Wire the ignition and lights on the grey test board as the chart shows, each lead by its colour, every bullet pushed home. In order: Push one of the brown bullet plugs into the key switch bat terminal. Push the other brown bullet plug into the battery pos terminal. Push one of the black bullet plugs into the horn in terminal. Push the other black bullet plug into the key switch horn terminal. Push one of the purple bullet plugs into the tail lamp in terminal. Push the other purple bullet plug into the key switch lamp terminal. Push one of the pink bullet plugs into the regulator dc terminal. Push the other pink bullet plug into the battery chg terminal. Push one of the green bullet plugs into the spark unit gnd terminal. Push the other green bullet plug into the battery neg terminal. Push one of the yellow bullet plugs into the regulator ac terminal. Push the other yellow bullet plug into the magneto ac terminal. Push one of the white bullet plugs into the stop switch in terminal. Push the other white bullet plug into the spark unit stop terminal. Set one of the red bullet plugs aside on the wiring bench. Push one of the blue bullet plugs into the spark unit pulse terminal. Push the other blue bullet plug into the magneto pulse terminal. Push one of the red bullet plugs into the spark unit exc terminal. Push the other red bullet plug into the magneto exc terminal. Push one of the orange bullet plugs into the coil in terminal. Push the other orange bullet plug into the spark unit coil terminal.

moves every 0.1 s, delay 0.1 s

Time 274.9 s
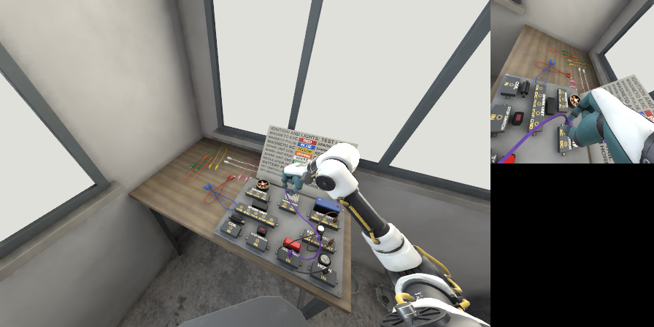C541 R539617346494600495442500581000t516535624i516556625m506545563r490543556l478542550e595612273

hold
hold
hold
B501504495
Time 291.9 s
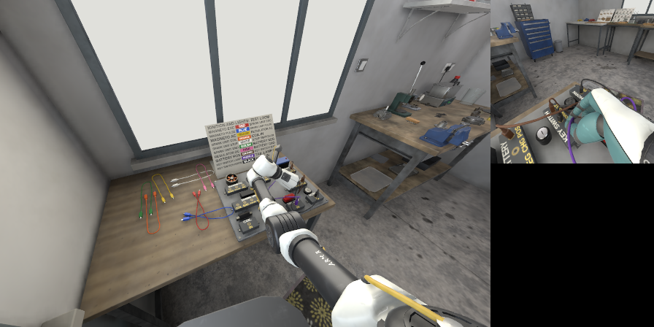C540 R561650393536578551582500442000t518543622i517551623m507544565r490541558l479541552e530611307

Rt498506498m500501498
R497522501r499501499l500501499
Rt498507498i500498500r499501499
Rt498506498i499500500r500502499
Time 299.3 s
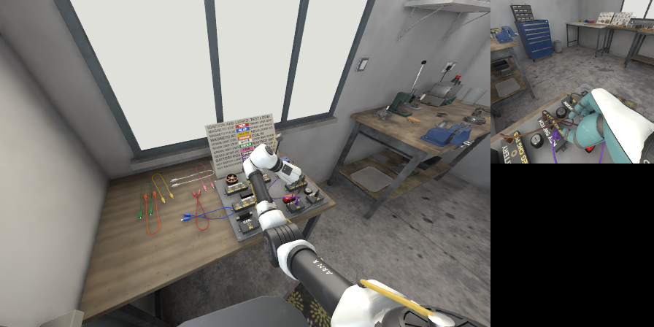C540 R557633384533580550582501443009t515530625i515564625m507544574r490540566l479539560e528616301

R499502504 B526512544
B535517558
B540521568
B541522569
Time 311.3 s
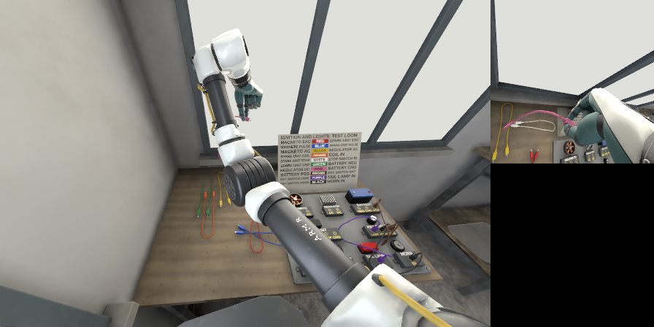C541 R500564387500600494545505589000t515537624i516559625m507545563r490543556l478542551e501570312

hold
hold
Rt502510496
hold
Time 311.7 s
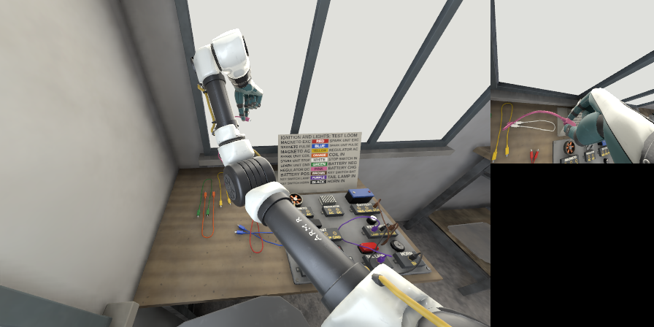C541 R500564387500600494545505589000t515537624i516559625m507545563r490543556l478542551e501570312

hold
hold
hold
hold
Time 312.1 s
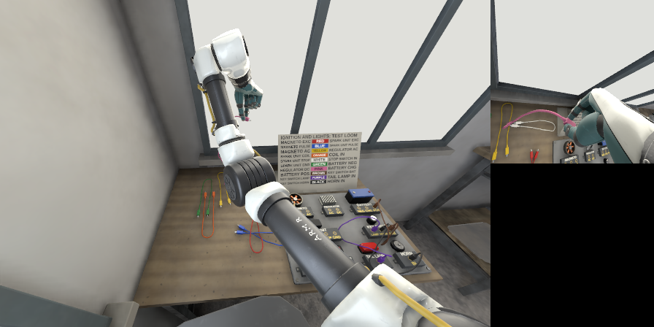C541 R500564387500600494545505589000t516537623i516559625m507545563r490543556l478542551e501570312

R499495498t502510497
R499491499
R499485499t501509497
R499481498
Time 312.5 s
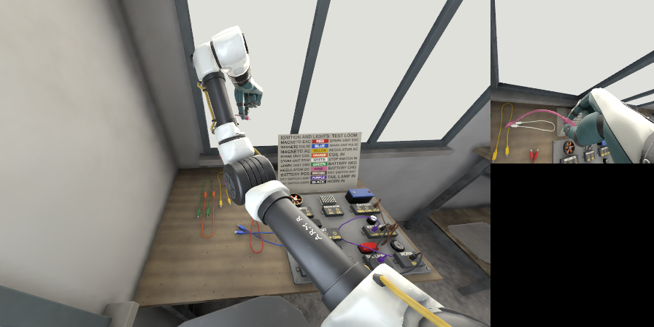C541 R500563387500600494545505589000t516537623i516559625m507545563r490543556l478542551e501568312

R499478498
R499479498
R499482498
R499487498
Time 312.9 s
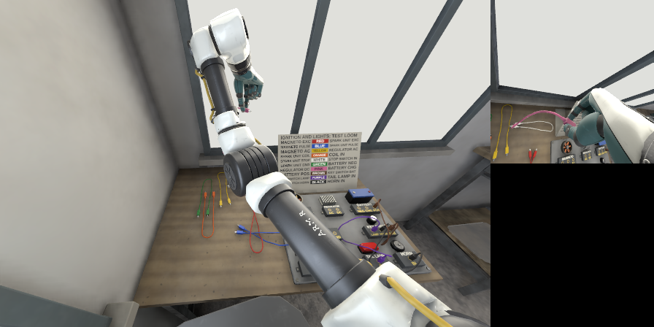C541 R500555387500600494545505589000t516537623i516559625m507545563r490543556l478542551e501562313

R499493499
hold
hold
hold
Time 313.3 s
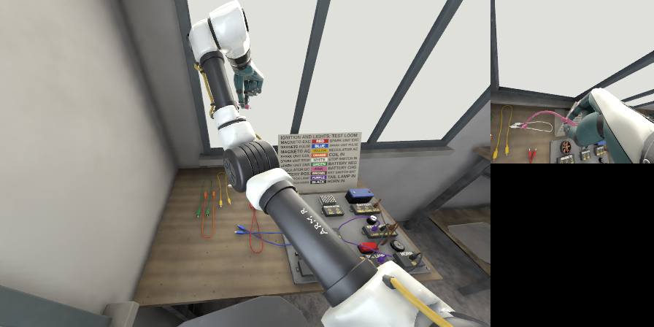C541 R500553387500600494545505589000t516537623i516559625m507545563r490543556l478542551e502559314

hold
hold
hold
R499498498 B495498499
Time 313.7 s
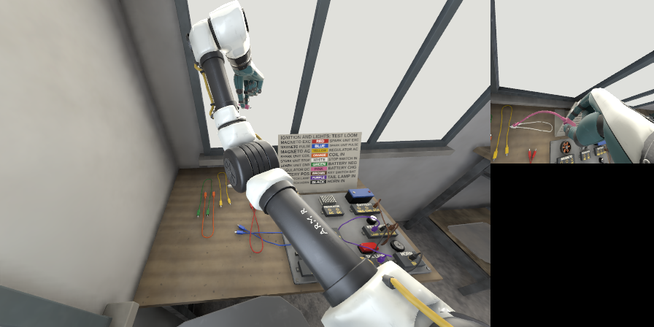C541 R500553387500600494545505589000t516537623i516559625m507545563r490543556l478542551e502559313

B484495496
B471491493
B459487490
B449484487
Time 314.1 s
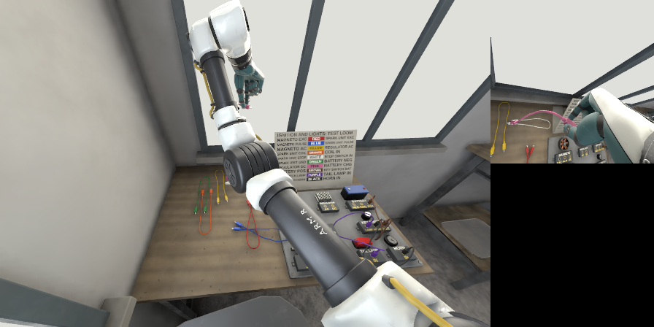C541 R500554386500600494545506589000t516537623i516559625m507545563r490543556l478542551e502560313

B442483486
B439482485
Ri502489496 B438482484
Rt500508498i501490497 B439482483
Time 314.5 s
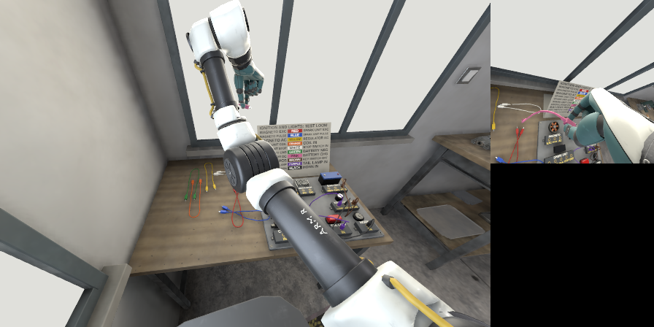C540 R500552388500600495544504589000t516537623i516559625m507545563r490543556l478542551e503560320

B446483486
B455485489
R497502505500500500500t501509497 B464488492
B476492495
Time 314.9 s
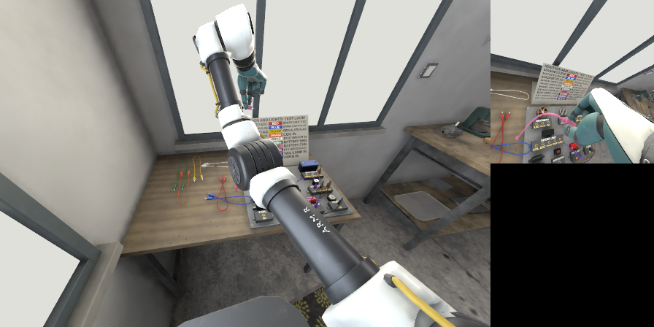C540 R502553390499600495545505589001t515536624i516558625m507545562r490543556l478542551e504560321

B489497497
hold
hold
hold
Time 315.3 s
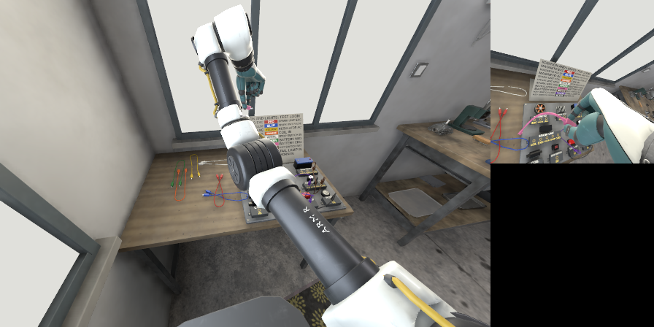C540 R502553391500600495545505589001t515536624i516558625m507545562r490543556l478542551e506559318

hold
hold
hold
hold
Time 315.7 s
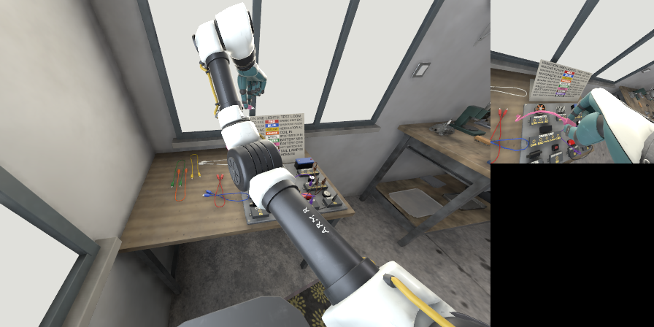C540 R503553389500600495545505589001t515536624i516558625m507545562r490543556l478542551e507560318

hold
hold
hold
hold
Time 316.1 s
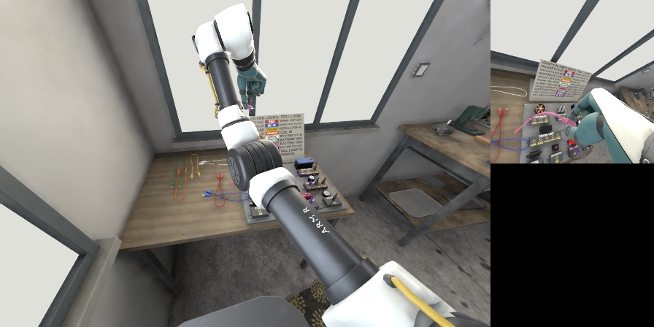C540 R502553390500600495545505589001t515536624i516558625m507545562r490543556l478542551e507560317

hold
hold
hold
hold
